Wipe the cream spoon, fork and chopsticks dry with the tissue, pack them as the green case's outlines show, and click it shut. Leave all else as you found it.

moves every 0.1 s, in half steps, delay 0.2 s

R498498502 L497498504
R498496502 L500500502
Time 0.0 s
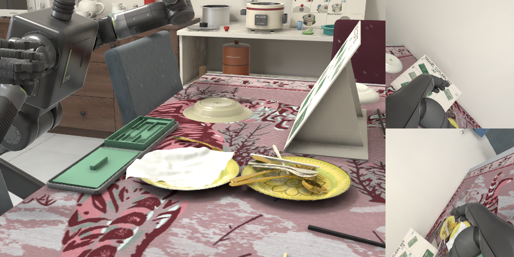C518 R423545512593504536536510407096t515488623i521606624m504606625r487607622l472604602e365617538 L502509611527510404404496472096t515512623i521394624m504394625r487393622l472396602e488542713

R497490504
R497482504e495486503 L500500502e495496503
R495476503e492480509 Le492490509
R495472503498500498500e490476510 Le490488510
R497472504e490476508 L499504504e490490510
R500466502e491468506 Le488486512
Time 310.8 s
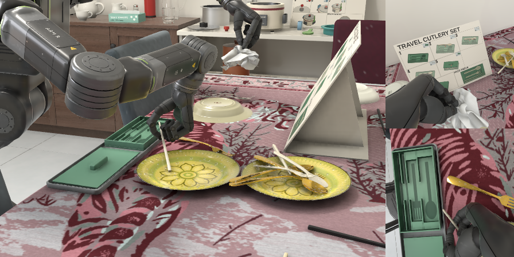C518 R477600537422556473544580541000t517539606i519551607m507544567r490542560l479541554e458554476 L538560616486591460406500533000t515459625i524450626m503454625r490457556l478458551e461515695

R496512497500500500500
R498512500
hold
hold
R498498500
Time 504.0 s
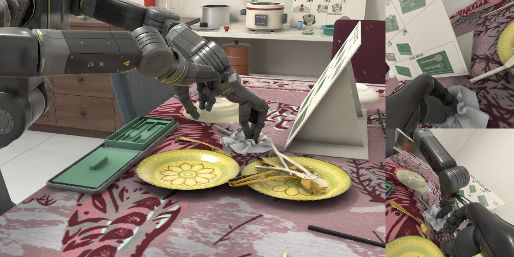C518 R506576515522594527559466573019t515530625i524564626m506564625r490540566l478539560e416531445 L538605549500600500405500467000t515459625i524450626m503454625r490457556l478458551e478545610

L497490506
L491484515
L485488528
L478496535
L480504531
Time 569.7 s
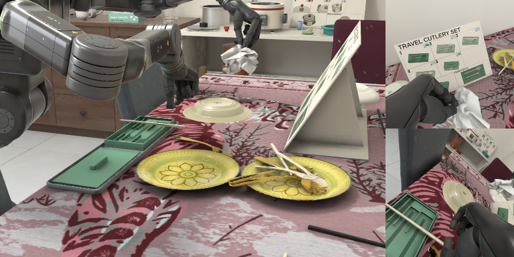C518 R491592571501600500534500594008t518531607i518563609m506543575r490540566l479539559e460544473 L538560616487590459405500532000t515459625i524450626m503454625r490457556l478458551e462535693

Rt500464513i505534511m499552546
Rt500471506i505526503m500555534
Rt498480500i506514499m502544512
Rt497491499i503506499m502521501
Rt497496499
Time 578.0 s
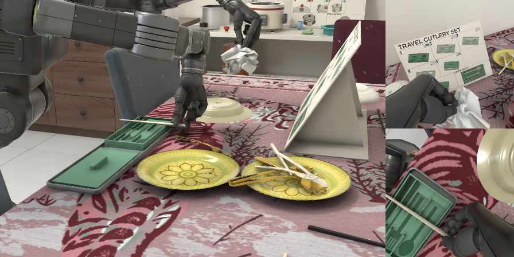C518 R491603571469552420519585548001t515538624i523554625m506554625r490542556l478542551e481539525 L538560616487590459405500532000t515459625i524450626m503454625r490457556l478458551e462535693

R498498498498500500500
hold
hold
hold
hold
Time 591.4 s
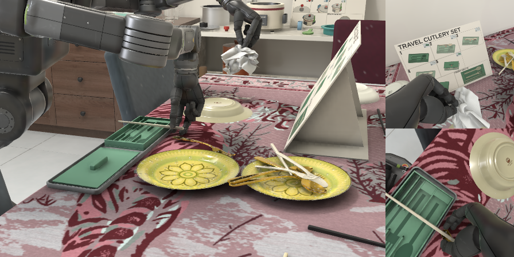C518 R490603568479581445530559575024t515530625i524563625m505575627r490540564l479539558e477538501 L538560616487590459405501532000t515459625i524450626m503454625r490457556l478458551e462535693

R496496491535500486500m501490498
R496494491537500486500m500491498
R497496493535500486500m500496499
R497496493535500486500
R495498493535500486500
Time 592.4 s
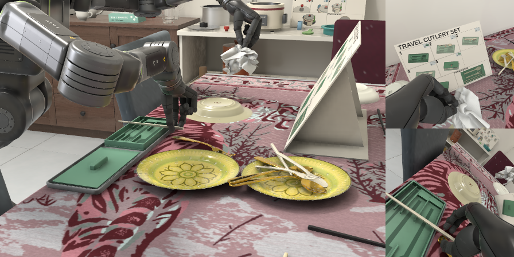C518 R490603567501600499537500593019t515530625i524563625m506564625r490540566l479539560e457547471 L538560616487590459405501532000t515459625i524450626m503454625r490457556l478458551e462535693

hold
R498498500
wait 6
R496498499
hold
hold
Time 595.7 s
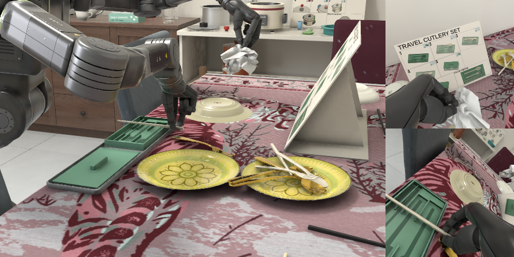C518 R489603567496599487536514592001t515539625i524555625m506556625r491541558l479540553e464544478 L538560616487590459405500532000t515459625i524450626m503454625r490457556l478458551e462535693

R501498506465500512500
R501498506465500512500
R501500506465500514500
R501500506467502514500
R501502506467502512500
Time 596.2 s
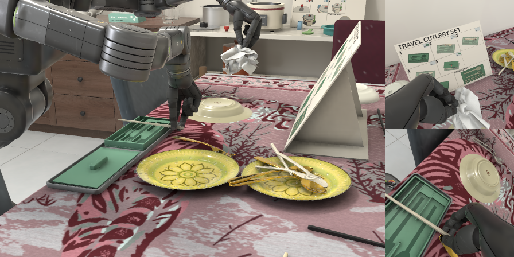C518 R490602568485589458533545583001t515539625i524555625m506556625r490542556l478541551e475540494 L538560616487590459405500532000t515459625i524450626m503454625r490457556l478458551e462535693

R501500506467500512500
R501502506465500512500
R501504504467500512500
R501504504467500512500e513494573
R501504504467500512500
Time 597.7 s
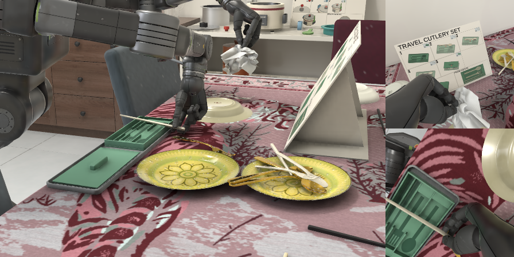C518 R491604570468550419519587546001t515539625i524554625m506555626r490542556l478541551e481539526 L538560616487590459405501532000t515459625i524450626m503454625r490457556l478458551e462535693

hold
hold
Rt502515495i499495498m500493496
Rt501505499i500498500m500498499
Rt500499500i500501500m500501500
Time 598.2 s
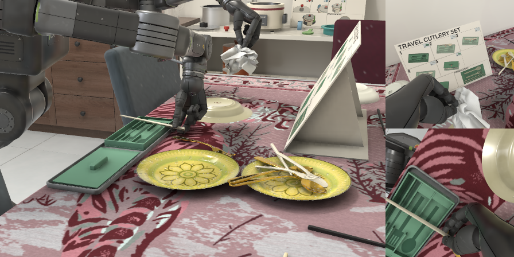C518 R491604570468550419519587546001t514539625i523554625m506555625r490542556l478541551e481539526 L538560616487590459405500532000t515459625i524450626m503454625r490457556l478458551e462535693

Rt500499500i500501500m500502500
Rt500499499i500502499m500503500
Rt500499499i500503500m500504500
Rt500496499i500505500m500508500r500499501l500499501
Rm500509501r500500503l501498503
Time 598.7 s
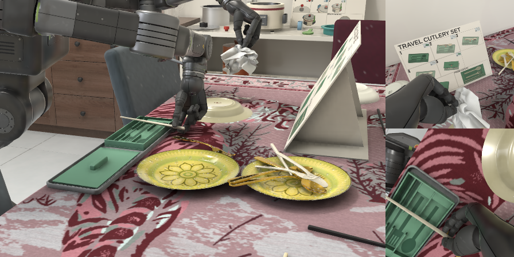C518 R491604570468550419519587546006t514535625i523556625m506555625r490542556l478541551e481539526 L538560616487590459405500532000t515459625i524450626m503454625r490457556l478458551e462535693

Rt501497499m501511501r500499504l500498505
Rt501500500m501512502r500497505
Rm501513502r500499506
Rm501513503l501500502
Rm501514503r500501503
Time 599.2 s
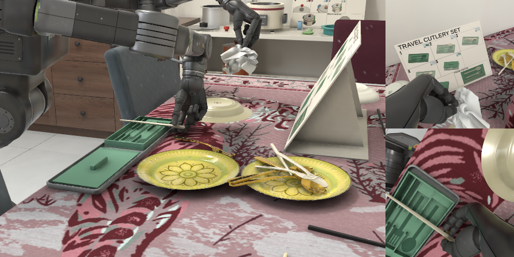C518 R491604570468550419519586546011t515532624i523560625m506556623r490540562l478539556e481538525 L538560616487590459405501532000t515459625i524450626m503454625r490457556l478458551e462535693

Rm501514503r500500502l501500502
Rm501515503l500500502
Rm501515503
Rm501515503l500500502
Rm501515503
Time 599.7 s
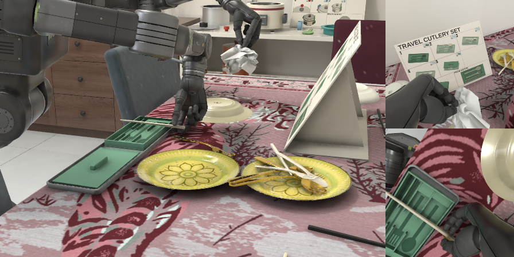C518 R491603570469551420520586547012t515532624i523560625m506559625r490540566l479539559e481538525 L538560616487590459405501532000t515459625i524450626m503454625r490457556l478458551e462535693

hold
R498504500504500499500t500497500i500504501m500519502
R498500500517500495500
R498496498528502491500i500503500m500520502
R499494496533502488500
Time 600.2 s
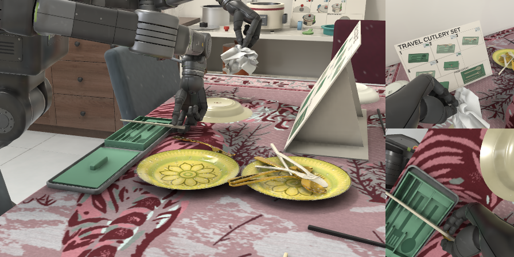C518 R491603570470555423522583551017t515530624i523563626m506562624r490540566l479539560e481538522 L538560616486590459405500532000t515459625i524450626m503454625r490457556l478458551e462535693

R497496493533500488500
R497498495533500488500
R497498495533500486500m500508502e483502434
R495496493533500486500m500503501
R495494493535500486500m500499501
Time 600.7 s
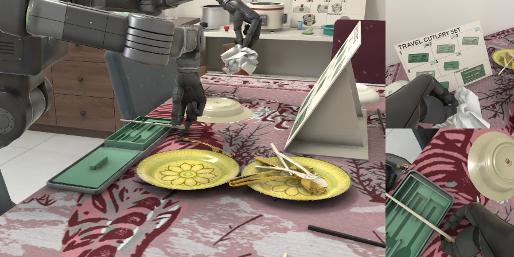C518 R491603570477579442531562572026t515530624i523564625m506576626r490540566l479539560e479538505 L538560616487590459405500532000t515459625i524450626m503454625r490457556l478458551e462535693

R495496493535500488500m500492499
R495496493533500488500m500488498
R495496493533500486500m500489498
R496496491533500486500
R496496491535500486500
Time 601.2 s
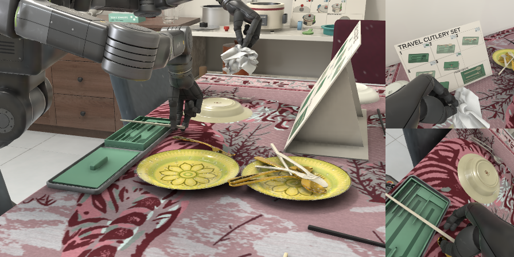C518 R491603570489594469536533587021t515529624i523564625m506567626r490540566l479539560e471542487 L538560616487590459405501532000t515459625i524450626m503454625r490457556l478458551e462535693

R495496493535500486500
R495498493533498486500
R497498493526498488500
hold
R498500500504500499500
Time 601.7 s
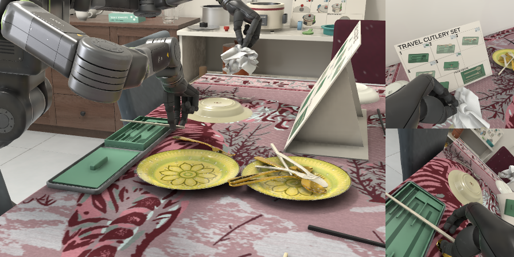C518 R490603569501600497538502593020t515529624i523564625m506564625r490540566l479539560e459547473 L538560616487590459405501532000t515459625i524450626m503454625r490457556l478458551e462535693

hold
hold
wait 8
Rt500501500i500499500m500498500
Rt500504500i500496500m500495500
hold
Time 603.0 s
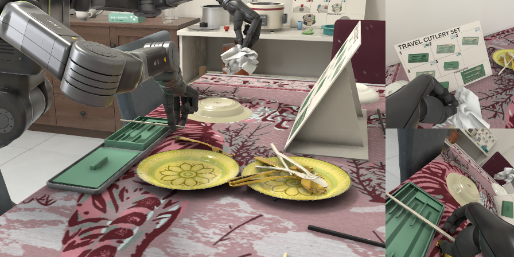C518 R490603569501600499538500593019t515529624i523564625m506564625r490540566l479539560e458547473 L538560616487590459405500532000t515459625i524450626m503454625r490457556l478458551e462535693

Rt500505500i500496500m500495500
Rt500505500i500496500m500495500
Rt500505500i500496500m500495500
Rt500505500i500496500m500495500
Rt500503500i500495500m500495500
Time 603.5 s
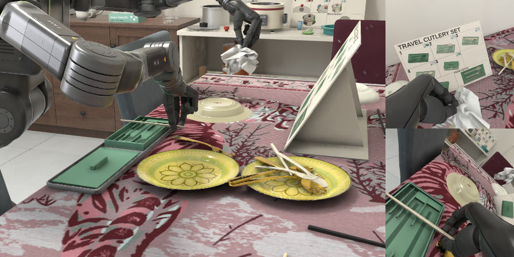C518 R490603569501600499538500593006t515536625i523558625m506556625r490540566l479539560e458547473 L538560616487590459405500532000t515459625i524450626m503454625r490457556l478458551e462535693

Rt500503499i500499500m500499499
Rt501510496i499497498m500496497r500500499l500500498
Rt502517494i499495497m499494496r500500497l501500497
Rt502518493i498493497m499492496
Rr500500497l501501497
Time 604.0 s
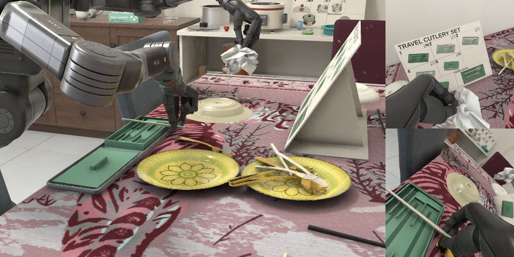C518 R490603569501600499538500593002t515538624i524556625m507555625r490540565l479539558e458547473 L538560616487590459405500532000t515459625i524450626m503454625r490457556l478458551e462535693

Rt501516494i498492497r500500497
Rt501515494l500500498
Rr500500497l500500498
hold
Rr500501497l500501498
R498498500495500503500
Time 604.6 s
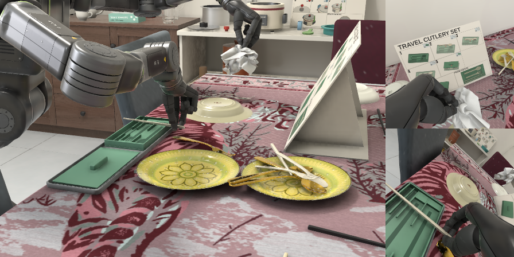C518 R490603569501600499538500593002t515539624i523556625m506555625r490540560l479540554e458547473 L538560616487590459405500532000t515459625i524450626m503454625r490457556l478458551e462535693

R499496504482500509500e532482528
R501496506472500511500m499491496r500501498l500501498
R501496506467500512500
R499498506465502514500
R499498506465500514500m500492496r499501499
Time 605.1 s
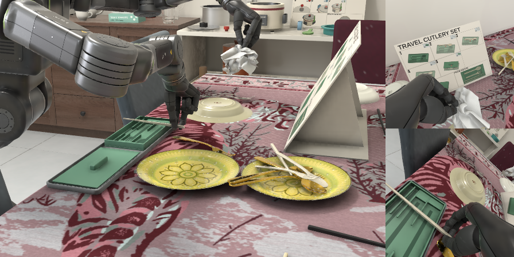C518 R491603569494598482537519591002t515539624i523556625m505554625r490542557l478541551e466544480 L538560616487590459405500532000t515459625i524450626m503454625r490457556l478458551e462535693

R499498504465500514500
R501498504465500514500
R501500504467500512500
R501502504467500512500
R499502504467500512500
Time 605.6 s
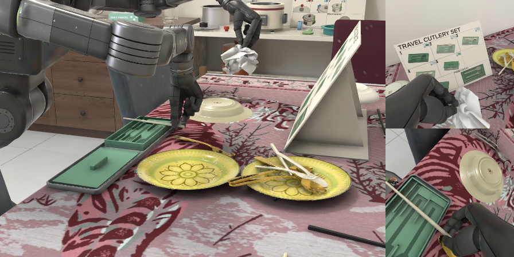C518 R491602570482586453533550580001t515539624i523556625m506554625r490542556l478541551e476539497 L538560616487590459405500532000t515459625i524450626m503454625r490457556l478458551e462535693

R499502504467500512500
R500502502467500514500
R500502502467500514500e514492572
R500504502467500512500
R500504502468500510500
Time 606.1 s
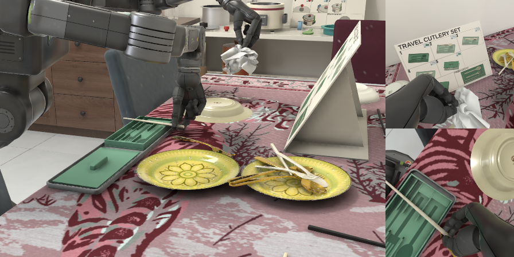C518 R490603570471565430525576561001t515539624i523556625m506554625r490542556l478541551e481537515 L538560616487590459405500532000t515459625i524450626m503454625r490457556l478458551e462535693

R500504502474500510500
R500504502
R500504500
R498504498t500515495i499493498r500501500
R498504500
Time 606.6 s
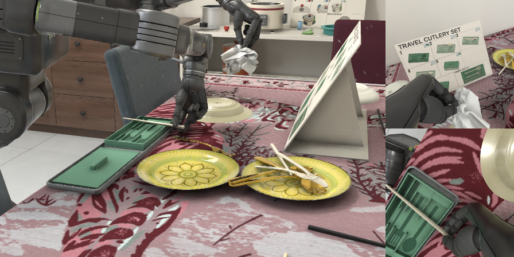C518 R491604570467550420519587546001t515538624i523555625m506555625r490542556l478541551e481538526 L538560617487590459405500532000t515459625i524450626m503454625r490457556l478458551e462535693

hold
Rt502516494i499495498m500491495
hold
hold
Rt501509497i500497499m499495498
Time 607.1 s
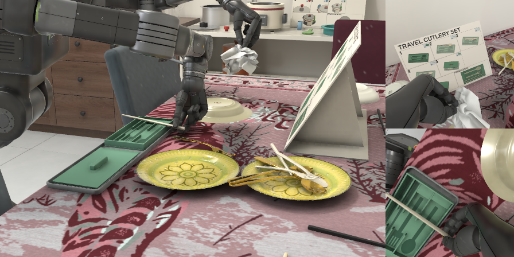C518 R491604570468550420520587546001t514538624i523554625m507554625r490543556l478541551e481538526 L538560616487590459405500532000t515459625i524450626m503454625r490457556l478458551e462535693

Rt500501500i500499500m499499500
Rt500499500i500501500m499501500
Rt500499500i500502500m500502500
Rt500499500i500503500m500503500
Rt500498500i500503500m500504500
Rt500497499i500503500m500506500
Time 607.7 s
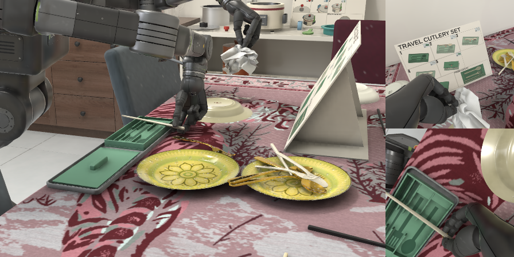C518 R491604570468550420520587546006t514535625i523556625m506555625r490543556l478541551e481538526 L538560616487590459405501532000t515459625i524450626m503454625r490457556l478458551e462535693

Rt500497499m500507500
Rt500499500m500508501
Rm500509502
Rm500510502
Rm500510502
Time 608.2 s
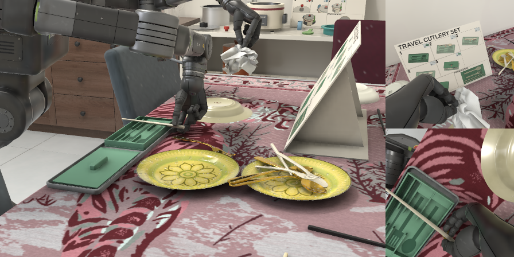C518 R491604570468550420520586546010t514532624i523559625m506555624r490543556l478541551e481538526 L538560616487590459405501532000t515459625i524450626m503454625r490457556l478458551e462535693

Rm500511503
Rm500511503
Rm500511503
Rm500511502
Rm500511502
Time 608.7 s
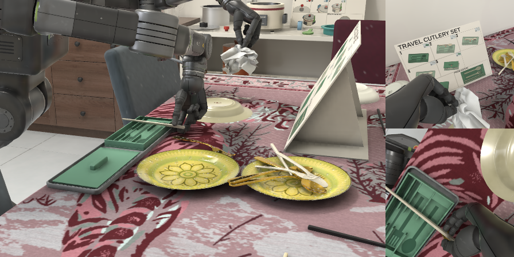C518 R491604570468551420520586547011t514532625i523559625m506558625r490543556l478541551e481538525 L538560616487590459405501532000t515459625i524450626m503454625r490457556l478458551e462535693

Rm501511502
R500504500500502500500t500498500i500502500m500515502r500499501l500499501
R500500498511506496500t501497500i500504501m500517502r500500503l501498503
R501496496522510492500t501498500m500517502r500498506l501498505
R501494494528510489500m501517502r500499504l500499503
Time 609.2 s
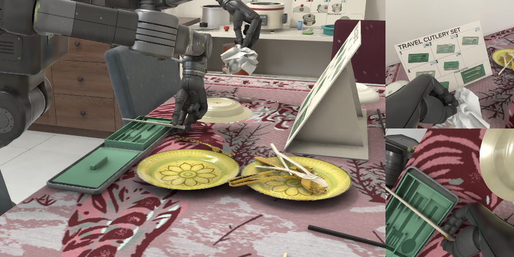C518 R491603570468554422522584549015t514531625i523561625m506560624r490542557l478540552e481538523 L538560616487590459405501532000t515459625i524450626m503454625r490457556l478458551e462535693

R499494494531504485500i501501500r500497504l500500502
R497496495533502484500r500498503l500500502
R495496495533500486500m500508502r500499504e486498432
R495496495533500486500i500501500m500504502r500500502
R495494493531500485500m500500501r500501502l501500502
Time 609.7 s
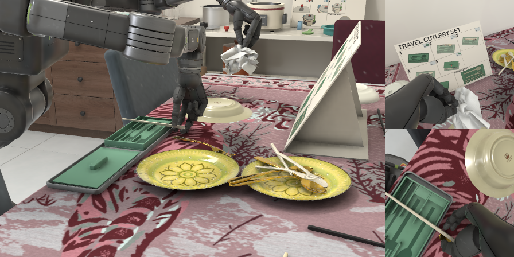C518 R491603570473577442534564569024t515530625i524563626m507574626r490539564l478539557e479538506 L538560616487590459405500532000t515459625i524450626m503454625r490457556l478458551e462535693

R495494493533500484500m500491499
R495494493533500484500m500489499
R496496491533500484500m500491499l500500501
R495496493533500486500m500495499
R495496493533500486500
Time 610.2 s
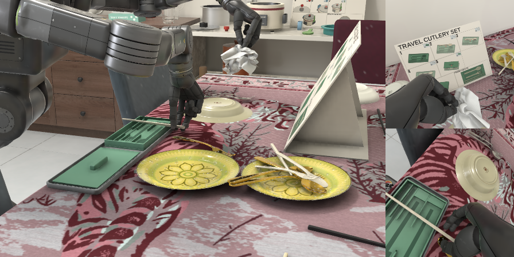C518 R491603570486594467541535584020t515530625i524564626m507566626r490540566l479539559e472540489 L538560616487590459405501532000t515459625i524450626m503454625r490457556l478458551e462535693

R495498493533500486500
R496498491531500483500
R496498491529500485500
R497498495520500491500
hold
